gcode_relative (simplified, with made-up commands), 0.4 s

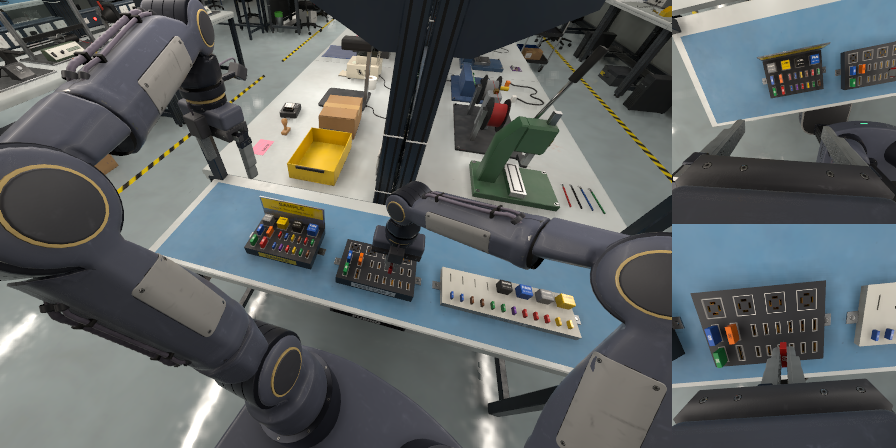R 407 101 87, 0 -1 -100, 27 -96 1, 8. L 298 456 338, 0 0 -100, 0 -100 0, 110. Base. Camera 39 42 650, 56 34 -76, 52 -85 0

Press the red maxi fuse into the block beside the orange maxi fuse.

T1 G91 G1 X-29.5 Y59.5 Z-13.1 A0.0 B0.0 C0.0 S0.0
